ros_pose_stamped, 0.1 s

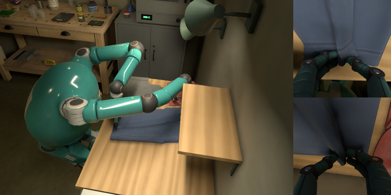R 713 -74 833, 26 -13 -96, 16 98 -9, 18, tips 0 -18 145, 12 17 147, -12 17 147. L 259 -113 833, -6 -16 -99, -13 -98 16, 18, tips 0 18 145, 12 -17 147, -12 -17 147. Base. Camera 285 -972 1783, 12 74 -66, 99 -14 3
right_pose: {position: {x: 0.7134, y: -0.0741, z: 0.8334}, orientation: {x: 0.074, y: 0.987, z: -0.056, w: 0.134}}
right_gripper: {position: 0.0179}
right_thumb: {thumb_x: 0.0000, thumb_y: -0.0179, thumb_z: 0.1454}
right_index: {index_x: 0.0115, index_y: 0.0173, index_z: 0.1467}
right_middle: {middle_x: -0.0115, middle_y: 0.0170, middle_z: 0.1468}
left_pose: {position: {x: 0.2587, y: -0.1125, z: 0.8327}, orientation: {x: 0.994, y: -0.068, z: -0.023, w: 0.080}}
left_gripper: {position: 0.0184}
left_thumb: {thumb_x: 0.0000, thumb_y: 0.0185, thumb_z: 0.1454}
left_index: {index_x: 0.0115, index_y: -0.0172, index_z: 0.1467}
left_middle: {middle_x: -0.0115, middle_y: -0.0169, middle_z: 0.1465}
base: {forward: 0.0000, left: 0.0000, turn_left: 0.000}

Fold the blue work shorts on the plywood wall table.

right_pose: {position: {x: 0.7140, y: -0.0706, z: 0.8334}, orientation: {x: 0.074, y: 0.987, z: -0.056, w: 0.134}}
right_gripper: {position: 0.0248}
right_thumb: {thumb_x: 0.0000, thumb_y: -0.0212, thumb_z: 0.1453}
right_index: {index_x: 0.0115, index_y: 0.0193, index_z: 0.1467}
right_middle: {middle_x: -0.0115, middle_y: 0.0190, middle_z: 0.1468}
left_pose: {position: {x: 0.2587, y: -0.1094, z: 0.8327}, orientation: {x: 0.994, y: -0.069, z: -0.023, w: 0.079}}
left_gripper: {position: 0.0251}
left_thumb: {thumb_x: 0.0000, thumb_y: 0.0207, thumb_z: 0.1454}
left_index: {index_x: 0.0115, index_y: -0.0195, index_z: 0.1467}
left_middle: {middle_x: -0.0115, middle_y: -0.0193, middle_z: 0.1465}
